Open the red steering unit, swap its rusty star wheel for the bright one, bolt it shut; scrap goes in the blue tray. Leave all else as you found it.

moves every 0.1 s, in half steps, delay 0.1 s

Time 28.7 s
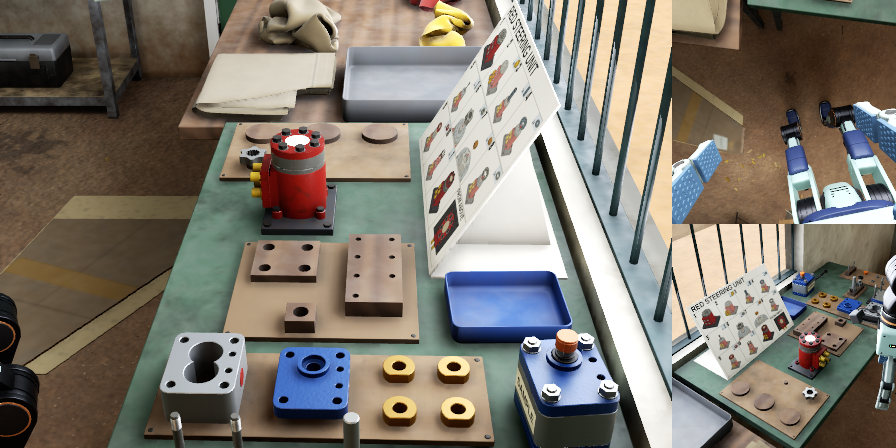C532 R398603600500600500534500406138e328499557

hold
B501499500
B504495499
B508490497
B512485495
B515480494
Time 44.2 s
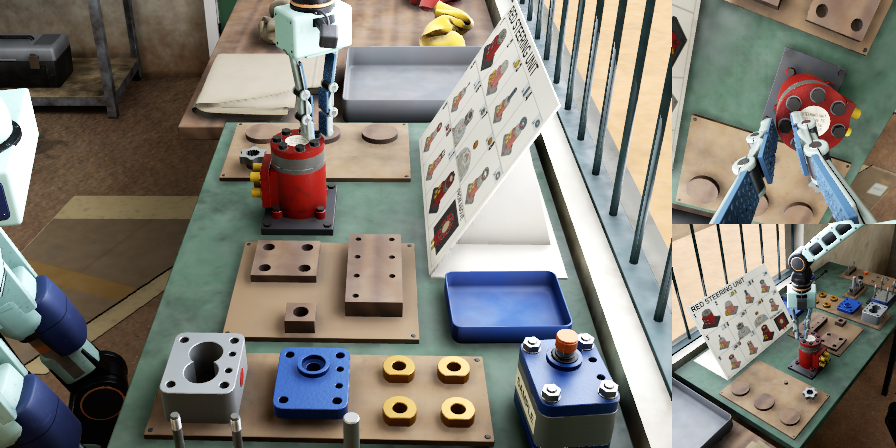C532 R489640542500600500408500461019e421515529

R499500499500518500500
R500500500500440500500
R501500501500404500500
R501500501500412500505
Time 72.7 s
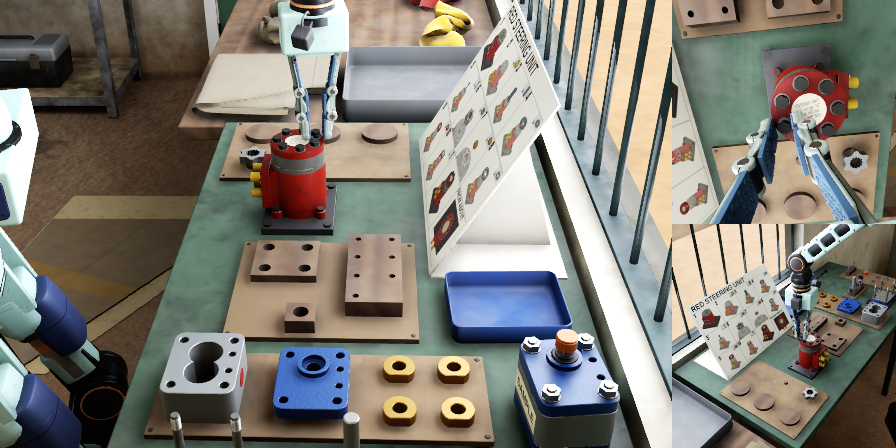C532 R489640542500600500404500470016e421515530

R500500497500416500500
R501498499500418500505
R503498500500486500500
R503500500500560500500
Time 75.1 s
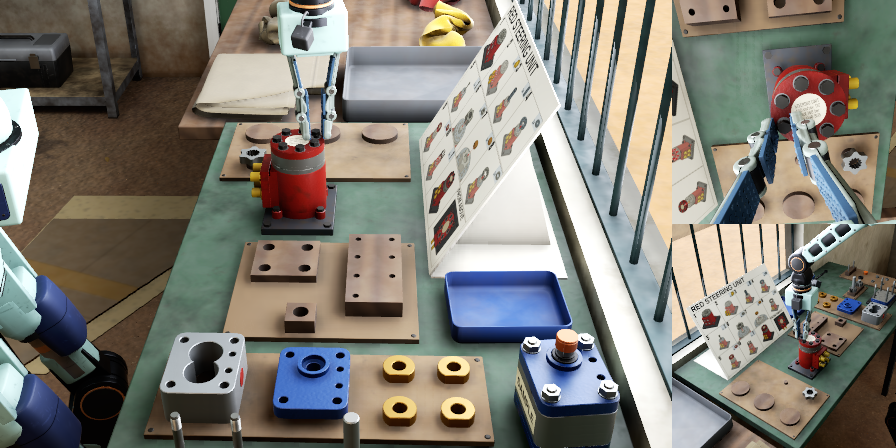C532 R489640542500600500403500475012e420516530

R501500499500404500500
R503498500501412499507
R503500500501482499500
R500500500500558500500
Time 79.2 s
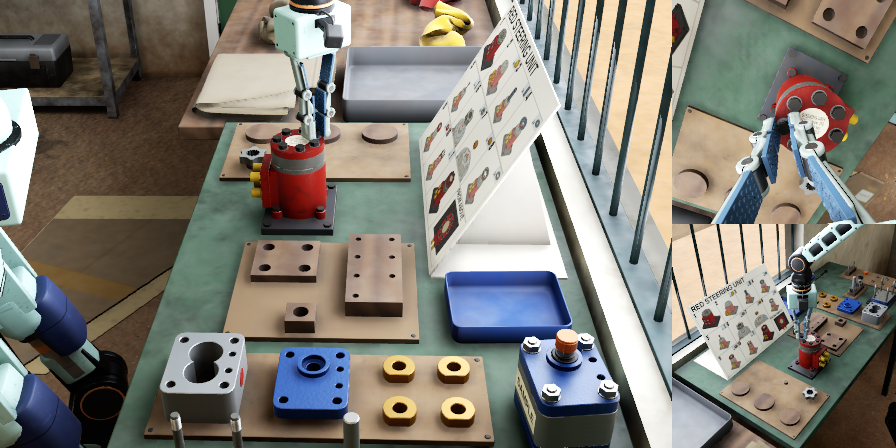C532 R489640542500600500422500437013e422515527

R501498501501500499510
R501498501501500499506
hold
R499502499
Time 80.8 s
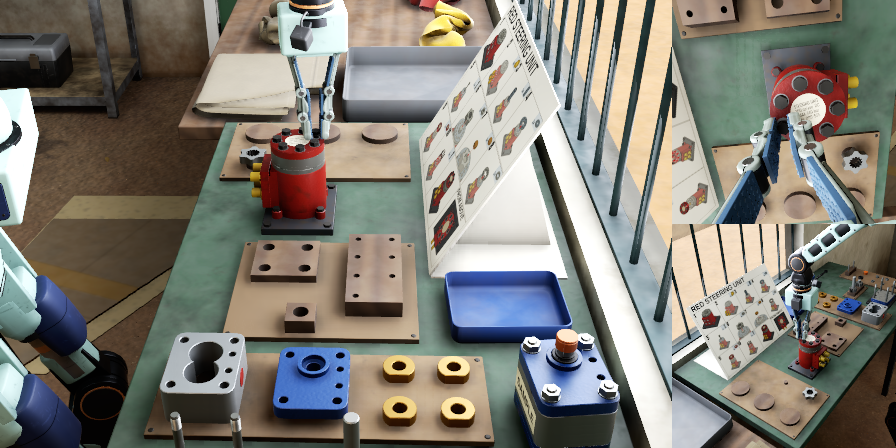C532 R489640542500600500401500485012e420516531

R501500499500442500500
R501498499501430499500
R501498499501434499500
R503498500500458500500
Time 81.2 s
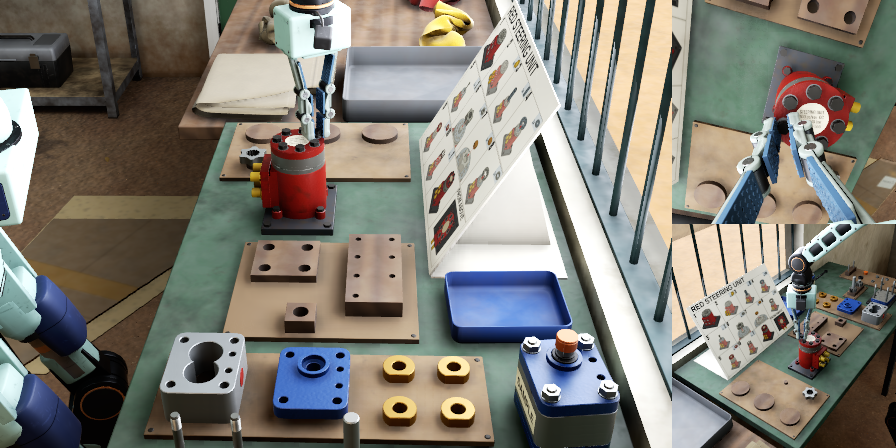C532 R489640542500600500419500442012e422515527

hold
hold
R503496500
R503494500
R501490499
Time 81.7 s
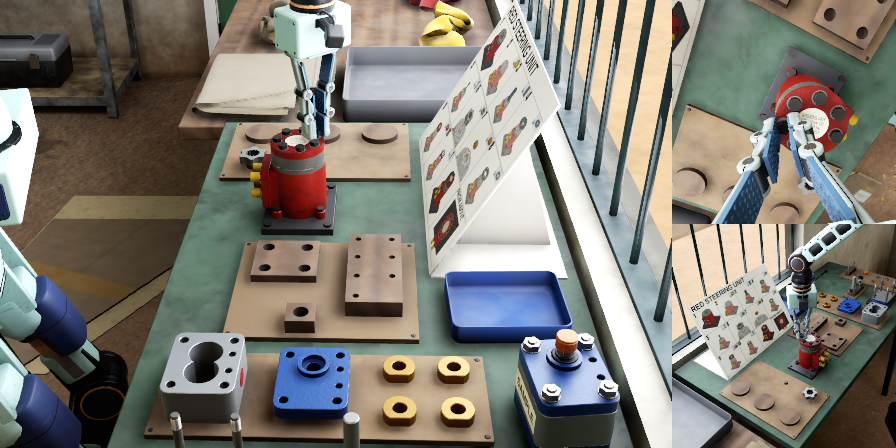C532 R489640542499600500423499437012e422515526

hold
R503488500
hold
hold
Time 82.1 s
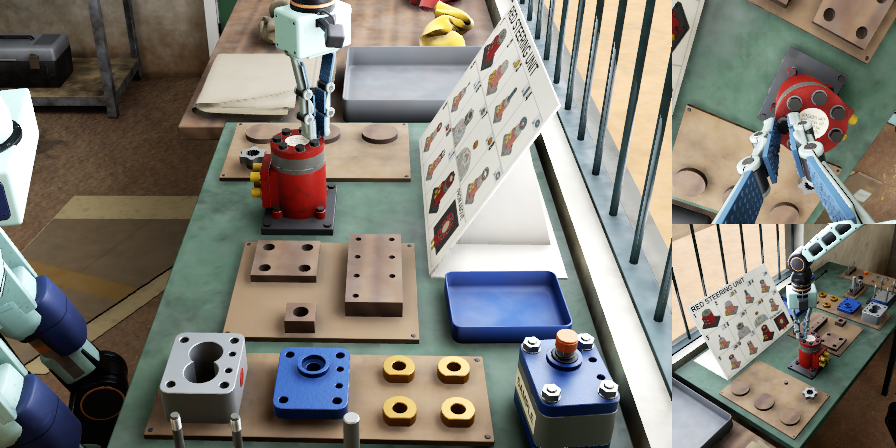C532 R489640542499600500422499437012e422515526

hold
R501496499500500497510
R501500499500506497507
R499504501500530500500
R499506501500556503500
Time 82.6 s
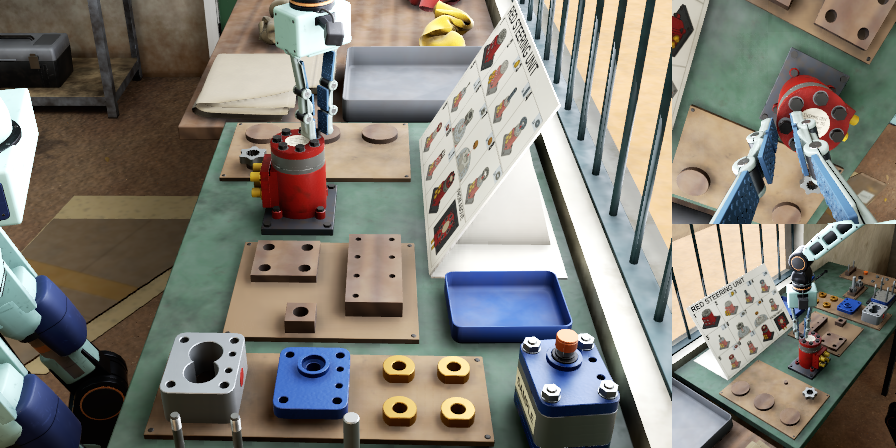C532 R490639542500600500420500441019e421515527

R499502501499570501500
R497500500500568500500
R499500501500540500500
R500500500500514500500
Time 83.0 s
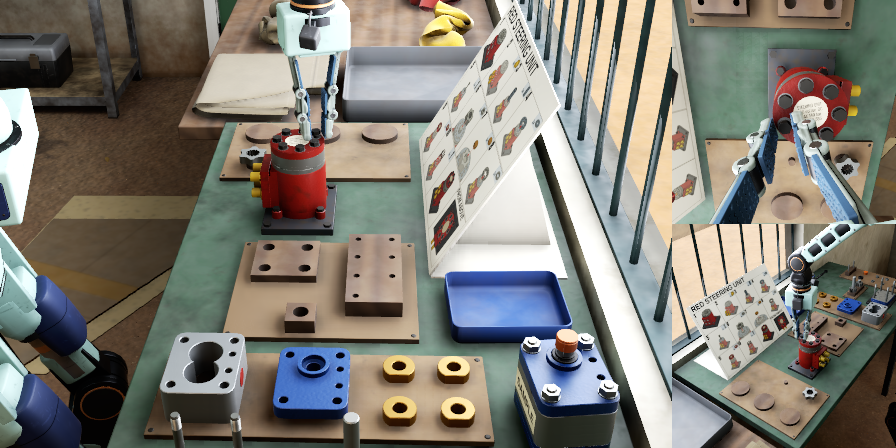C532 R489640542500600500401500484019e420516531

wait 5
R499500501
hold
hold
R499500501500468500490
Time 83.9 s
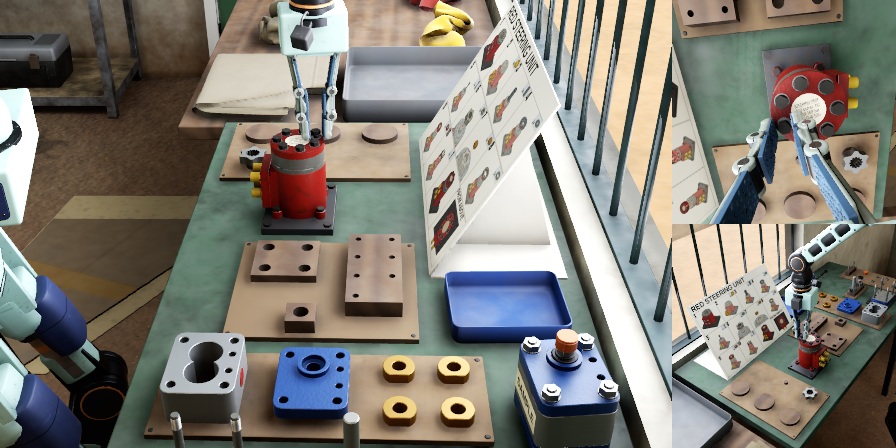C532 R489640542500600500401500486019e420516531

R500500500500436500500
R501500499500418500500
R501498499501418499505
R501500499501484499500
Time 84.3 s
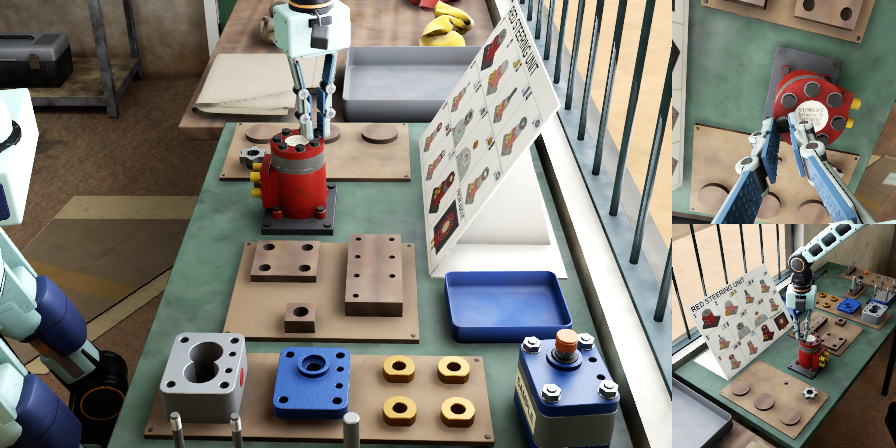C532 R489640543500600500419500442013e422515526

R503500500500558500500
R499500501499596501500
R500500500499588501489
R500500500500518500500
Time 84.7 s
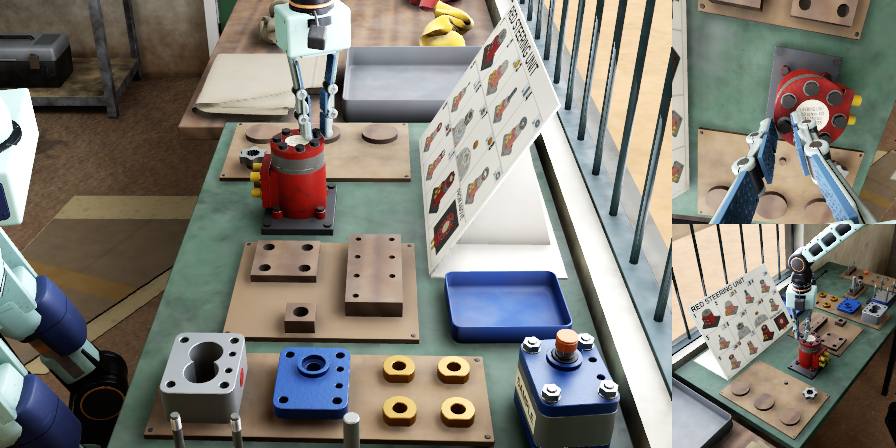C532 R489640542500600500401500485017e420516531

R501500501501440499500
R500500500501404499500
R500500500500412500507
R500500500500482500500
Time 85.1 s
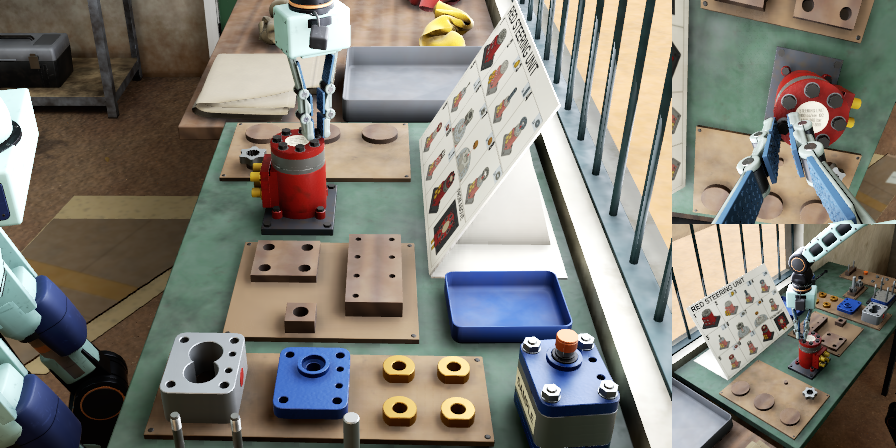C532 R489640542500600500418500442012e422515527

R500500500500560500500
R499500501501594501500
R500500500501586501489
R501500499500516500500
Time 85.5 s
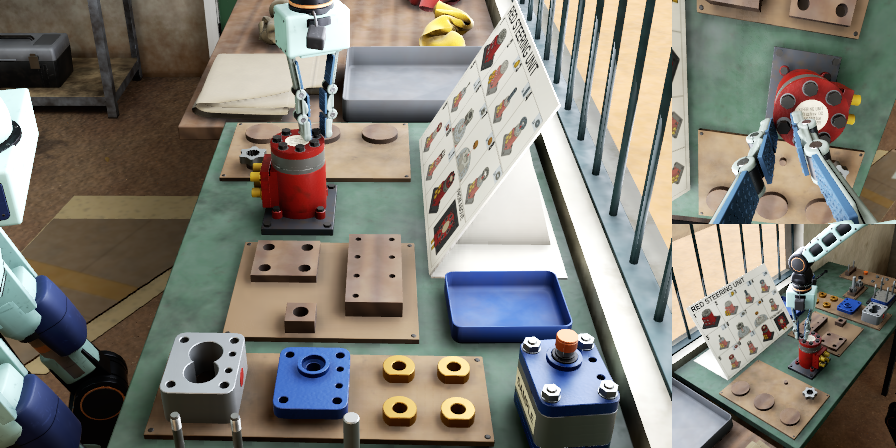C532 R489640542500600501402500478019e420515530

R501500501499442499500
R501500501500404500500
R500498500500410500505
R500498500500484500500
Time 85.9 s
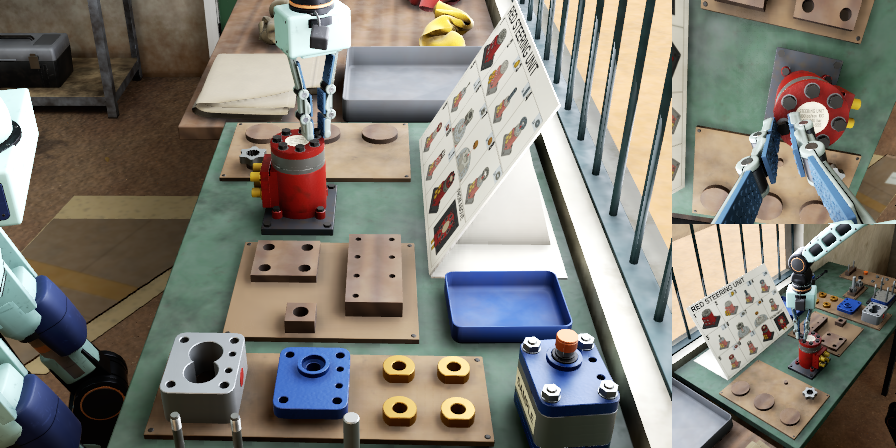C532 R489640542500600500423500436014e422515527

R499500501500558500500
R499502501500584500500
R500502500500574500500
R500500500500542500500
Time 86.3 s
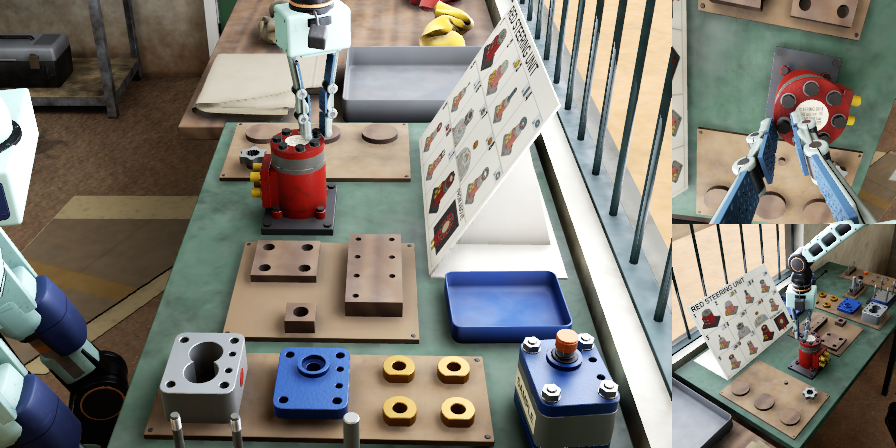C532 R489640542500600500402500479019e420515530

R500500500500516500500
hold
hold
R501500501500500500488
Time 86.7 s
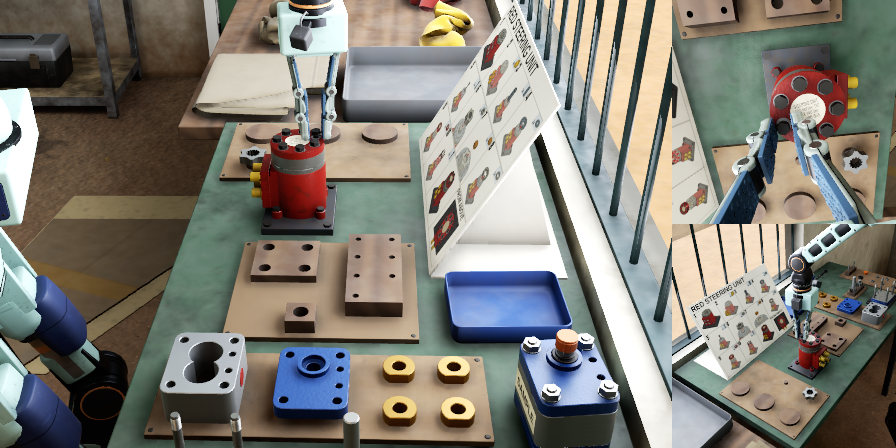C532 R489640542500600500401500486019e420516531

hold
hold
hold
hold
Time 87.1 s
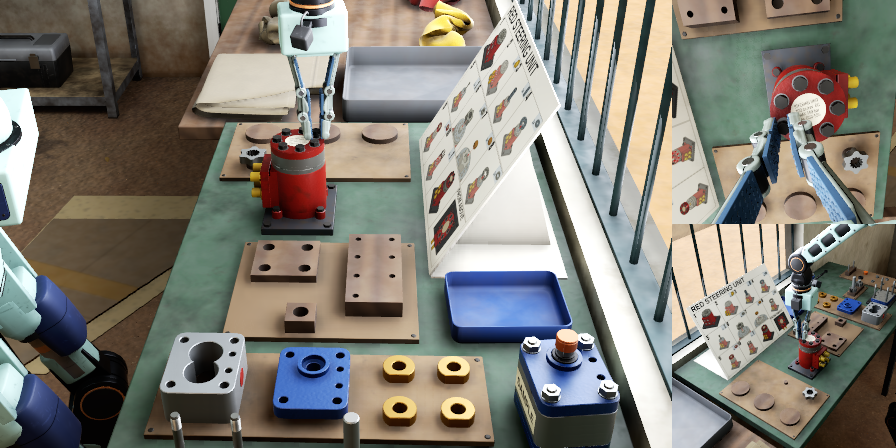C532 R489640542500600500401500487012e420516531

hold
R500500500500484500500
R500500500500454500500
R500498500501434499500
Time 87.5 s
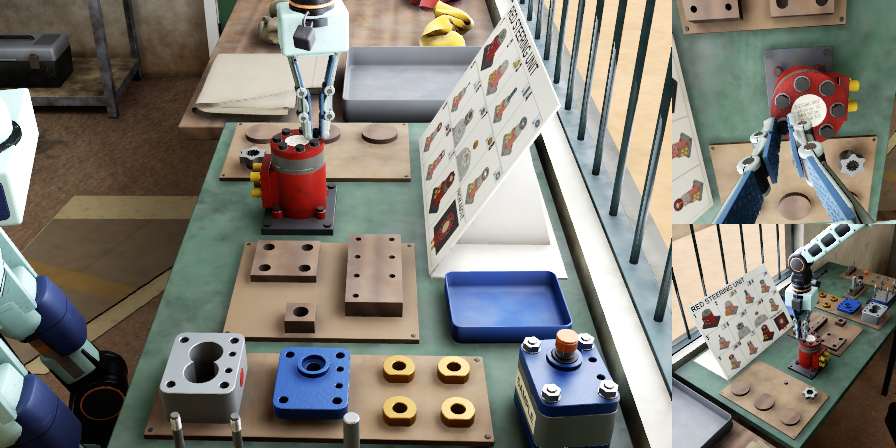C532 R489640542500600500406500465012e421515530

R500498500501430499500
R500500500500444500500
R500500500501474501500
hold
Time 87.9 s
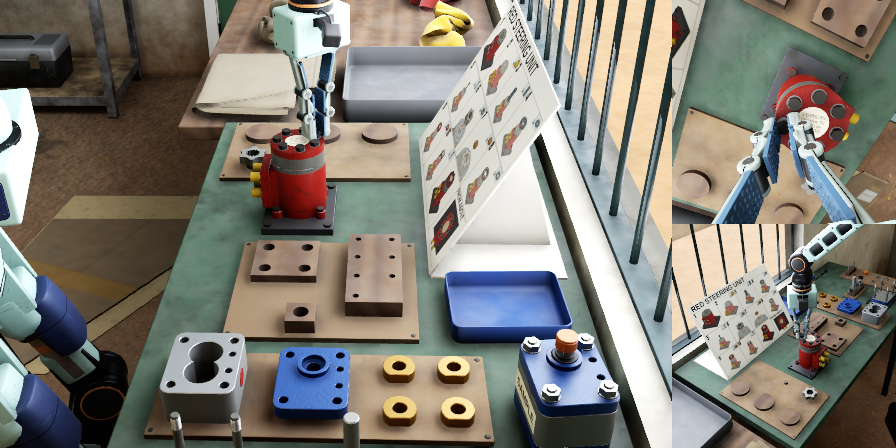C532 R489640542500600500422500437012e422515526

hold
hold
R500498500
R500496500
R500494500
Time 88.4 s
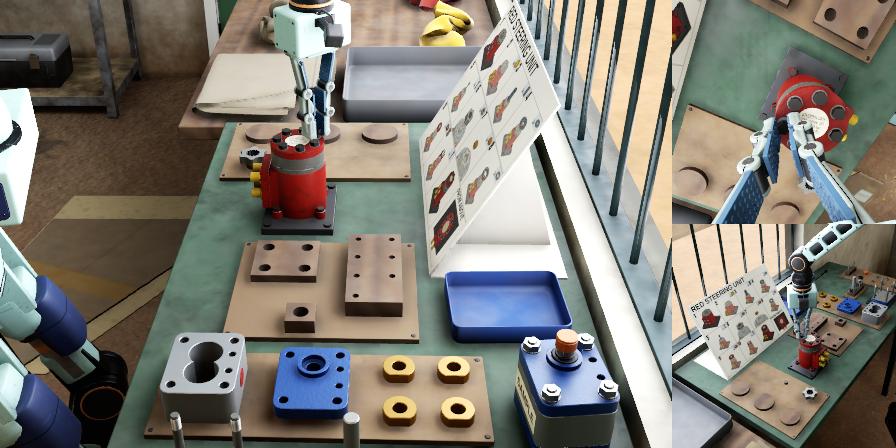C532 R489639542500600500422500437012e421515526

R500494500
hold
R500498500
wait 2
R500482500
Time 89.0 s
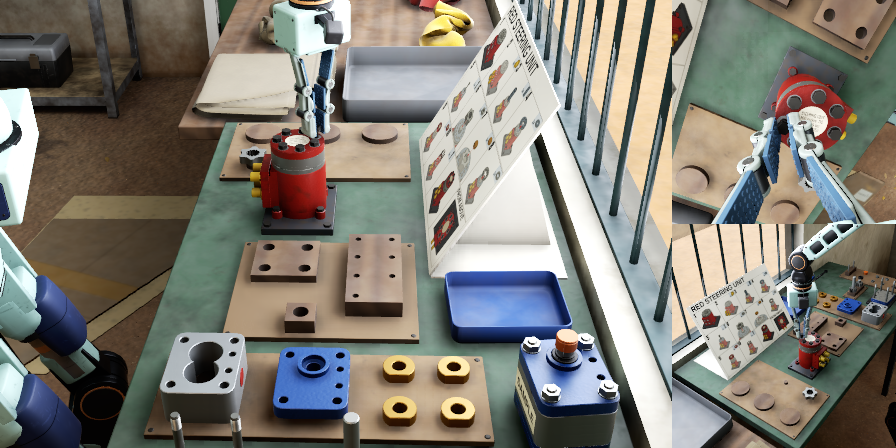C532 R489638542500600501422500437012e421514526

R500464500
R500450500
R501446499
R504450490
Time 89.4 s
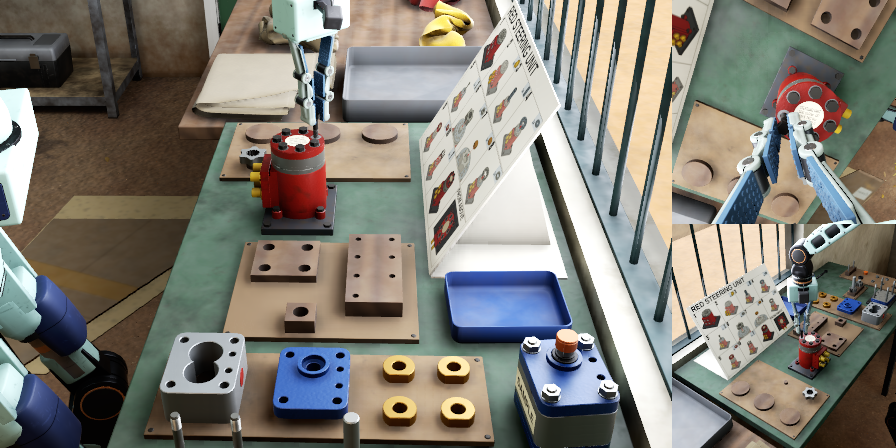C532 R489630542500600501422501437012e417511524

R509464476
R521482454499498501500
R533500433500496500500
R537524420500496500500
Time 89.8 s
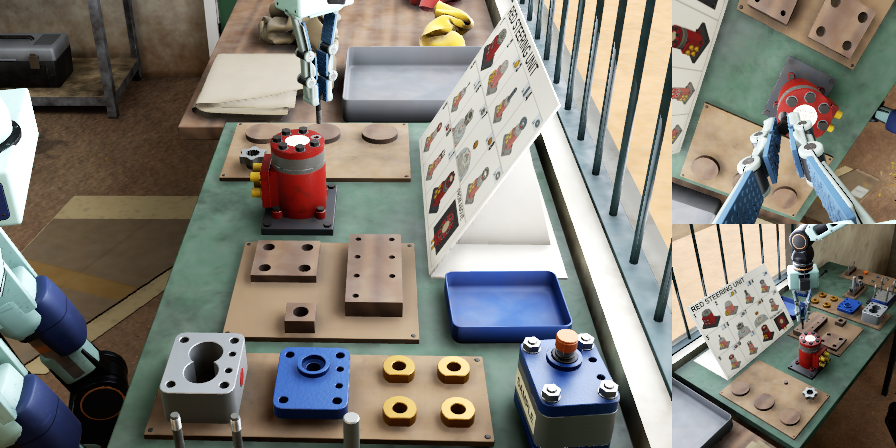C532 R494624533500600500423500436012e418511520

R539546415500496500500
R541562413499496499500
R540568417500496497500
R532562431500496497500
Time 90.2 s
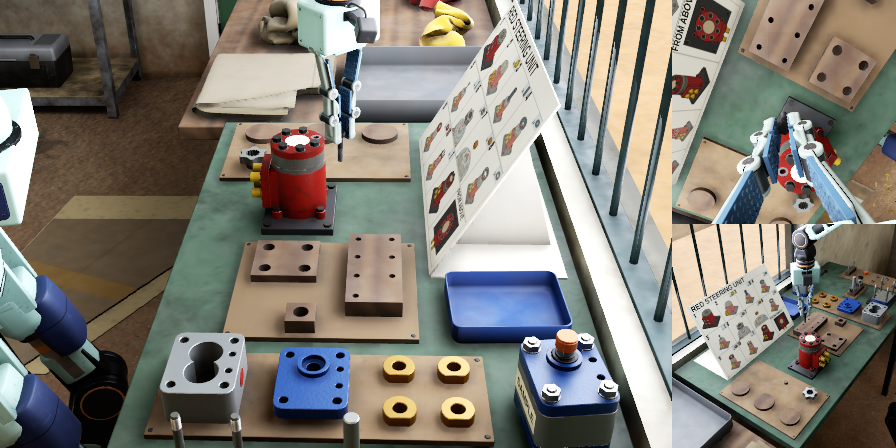C532 R501634516499600500425500434012e429517515

R524548451
R513538474
R504532490
R501518499
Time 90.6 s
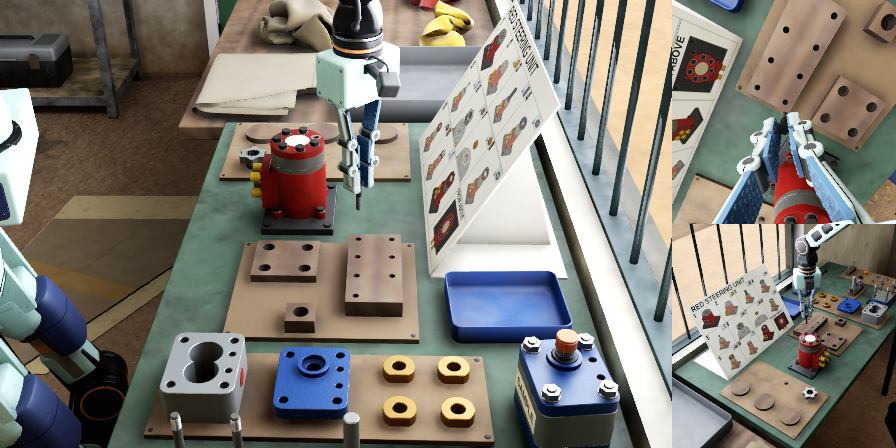C532 R505645507500600500426500433012e435522513

R500506500
R499500501
hold
R499502501
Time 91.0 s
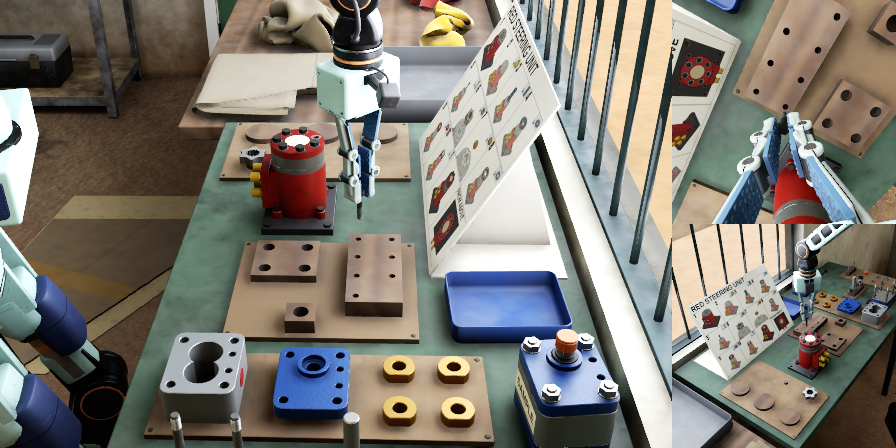C532 R505646507500600500426500433012e435522513

R497514500
R497526500
R497532500
R499528501
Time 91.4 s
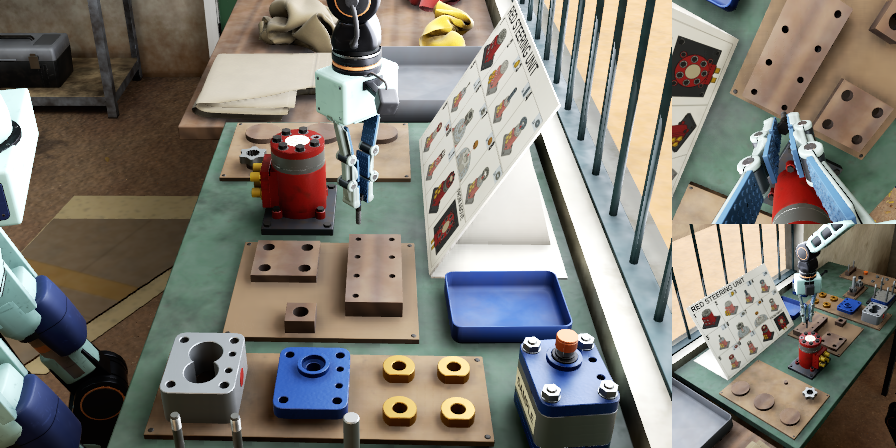C532 R505650507500600500426500433012e437524513

R499524501
R500522500
hold
R500504497
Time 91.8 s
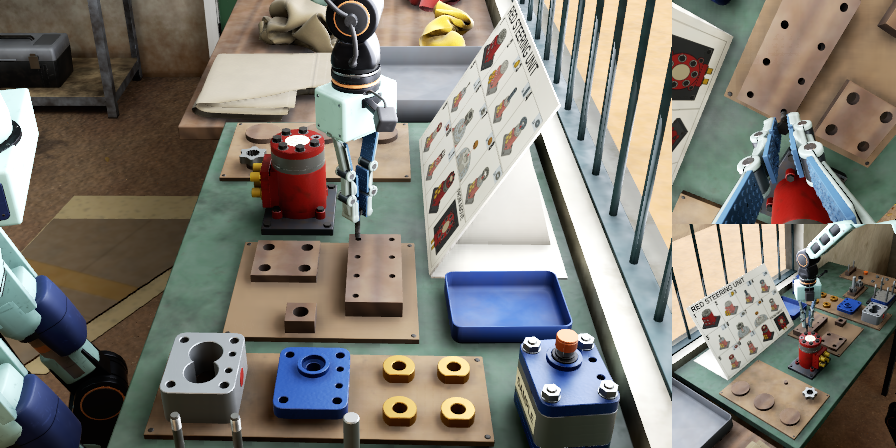C532 R505655507500600500426500433012e439526513

hold
hold
R500514500
R500524500
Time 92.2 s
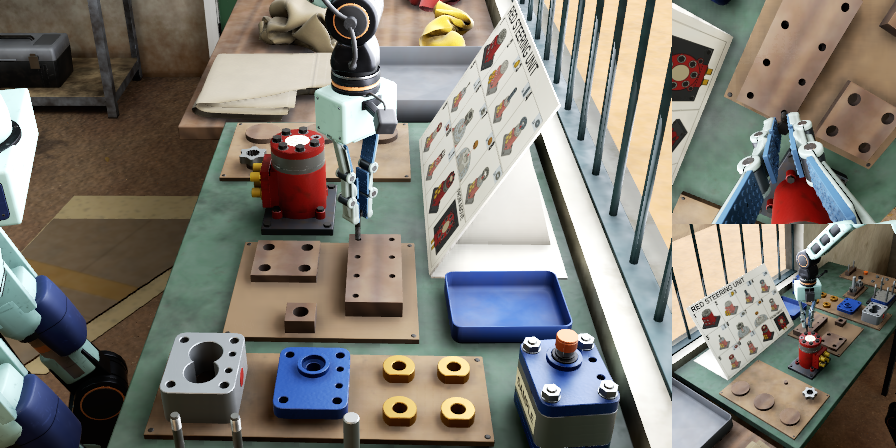C532 R505655507501600500426501433012e439526513

R497534500
R496538502
R496530502
R497520503
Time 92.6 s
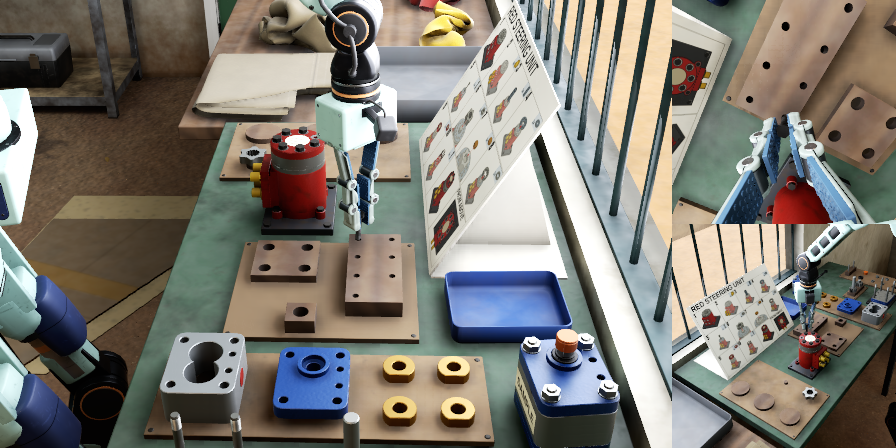C532 R505659507501600500426501433012e441528513

hold
hold
R494506503
R494496503
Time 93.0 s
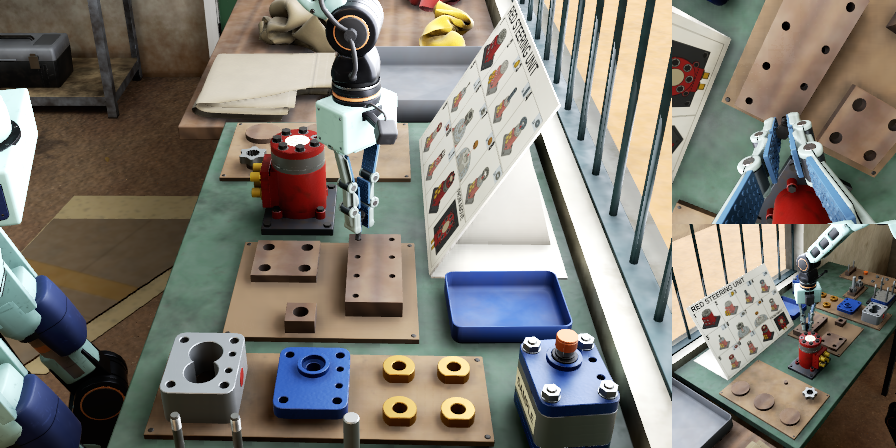C532 R505659507501600500426501433011e441528513

R497484503497500500500
R500472500494500495500
R500472500491500492500
R499476501491500492500
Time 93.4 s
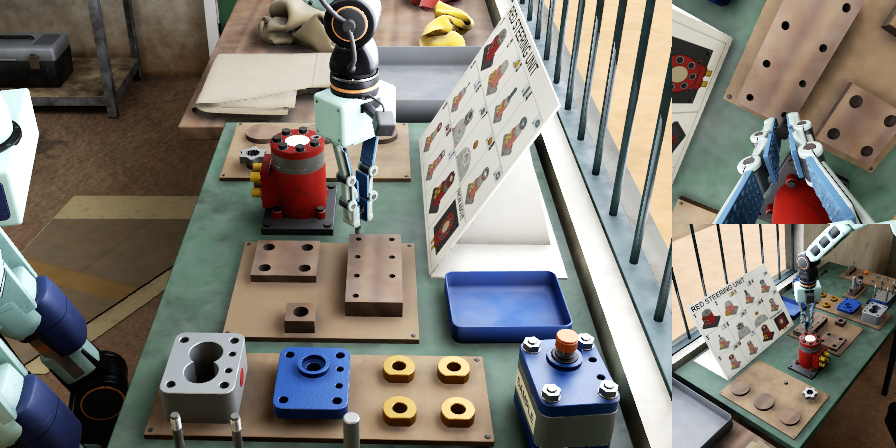C532 R504654507504600496426501433011e437524515

R500488500493500496500
R500496500
hold
hold
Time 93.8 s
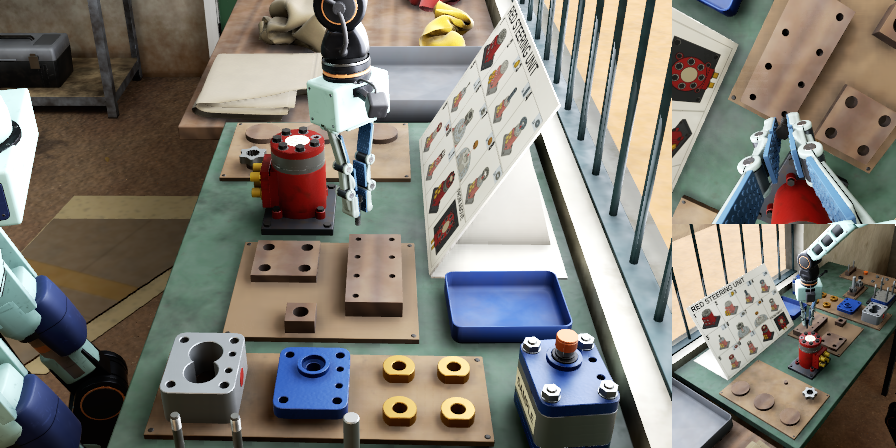C532 R504652507506600493426500433011e435523518

hold
hold
hold
R501502499
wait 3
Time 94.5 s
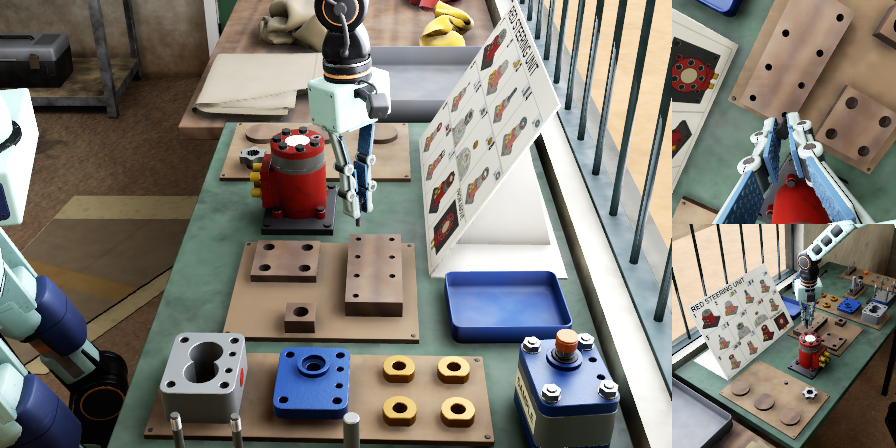C532 R505653507506600493426500433011e435523517

R499512499
R499524499
R500526500
R499522501
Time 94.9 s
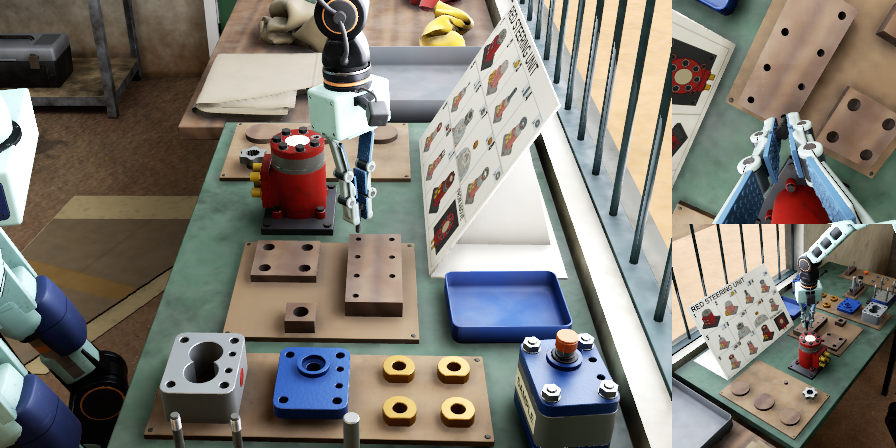C532 R504657507506600493426500433011e437525518

R499520501
R500518500
R500510500
hold
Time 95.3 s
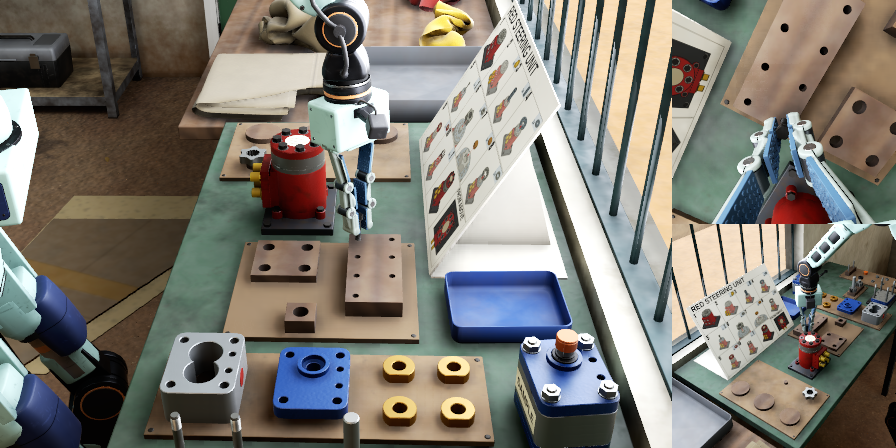C532 R504660507506600493426500433011e439527518

hold
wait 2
R500506500
R500512500
R501514501
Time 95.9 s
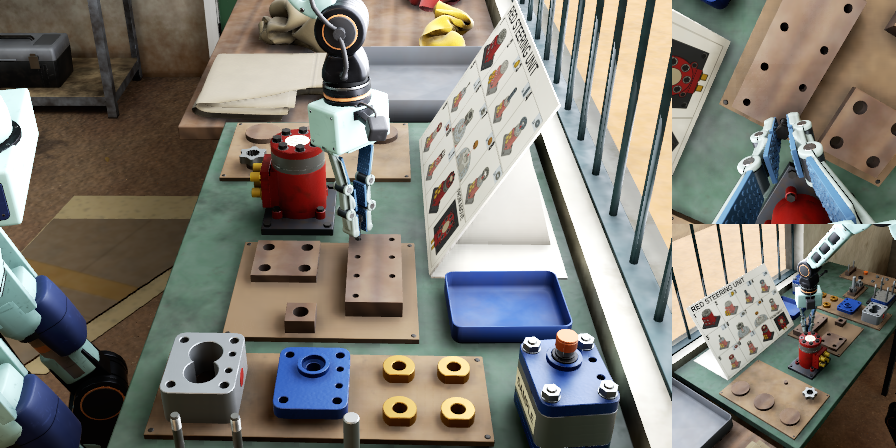C532 R504661507506600493426500433011e439527518

R500512500
R500508500
hold
hold
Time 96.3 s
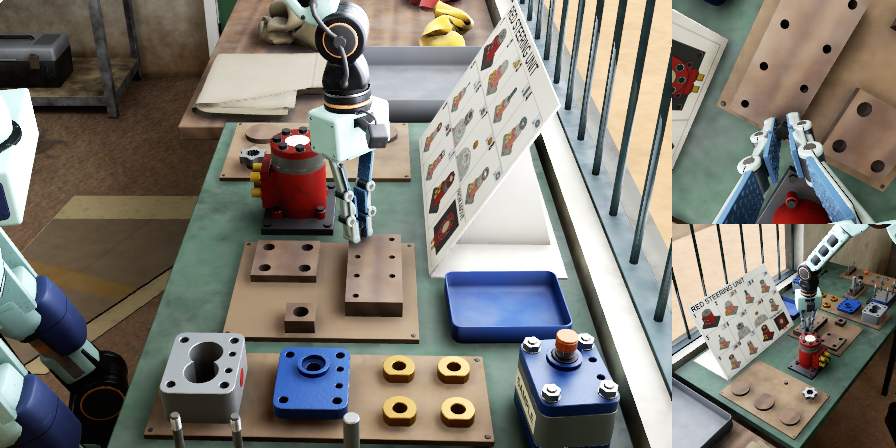C532 R504663507506600493426500433011e440528518

hold
R500500500500498500510
R500496500
R500484500
R500468500
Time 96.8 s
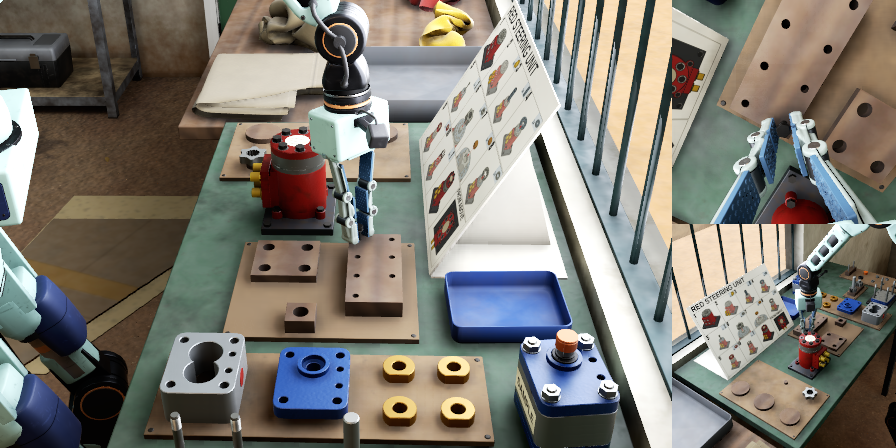C532 R504662507506600493427500432021e440528518

R497452503500496500500
R495444509499488501500
R488446524499468504500
R480448542502446507497
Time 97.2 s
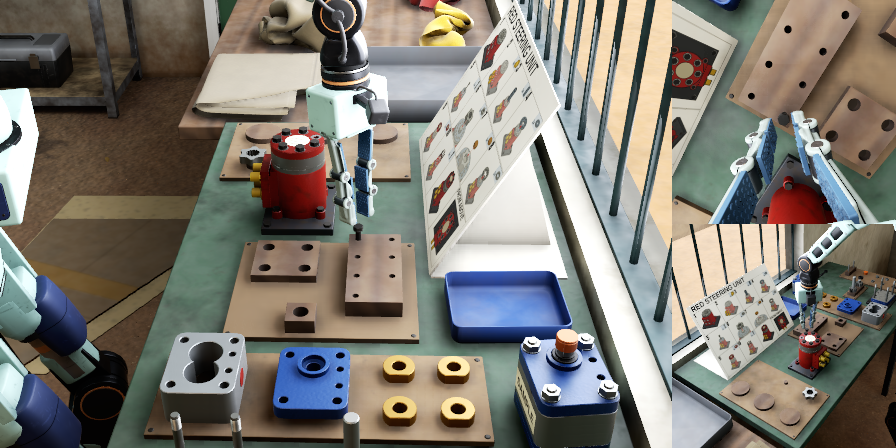C532 R504652509506600493432499427021e434521517

R471444557503424508497
R467436567505410510500
R468440569505412510500
R472452564504416507500
